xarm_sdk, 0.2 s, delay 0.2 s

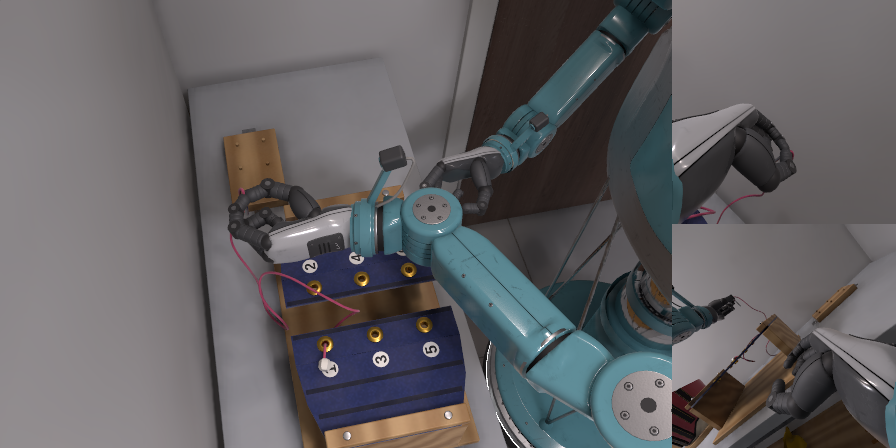R 350 -157 814, 45 89 0, 89 -45 0, 12, tips 18 28 107, 17 66 108, 6 44 74. L 653 -120 1037, 58 -81 -8, -82 -58 1, 0, tips 18 -39 107, 19 -49 108, 7 -45 63. Base. Camera 636 326 1674, -11 -51 -85, -97 25 -3
right.set_servo_cartesian([350.3, -156.8, 814.2, 88.3, -89.8, 155.2])
right.set_gripper_position(102)
right.move_thumb(17.9, 28.2, 106.9)
right.move_index(17.4, 65.9, 107.5)
right.move_middle(6.5, 43.6, 74.3)
left.set_servo_cartesian([652.6, -119.8, 1037.1, 175.8, -85.5, -50.5])
left.set_gripper_position(0)
left.move_thumb(17.6, -38.9, 106.7)
left.move_index(19.4, -49.2, 107.6)
left.move_middle(6.8, -44.7, 62.7)
base.move(0.0, 0.0, 0.0)

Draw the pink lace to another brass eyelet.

right.set_servo_cartesian([350.5, -156.7, 814.6, 84.7, -89.8, 158.8])
right.set_gripper_position(103)
right.move_thumb(17.9, 28.3, 106.9)
right.move_index(17.6, 66.2, 107.5)
right.move_middle(6.5, 43.9, 74.8)
left.set_servo_cartesian([628.1, -77.9, 969.7, 179.6, -78.3, -57.3])
left.set_gripper_position(4)
left.move_thumb(20.5, -55.2, 95.9)
left.move_index(23.2, -34.6, 96.3)
left.move_middle(6.8, -44.4, 63.3)
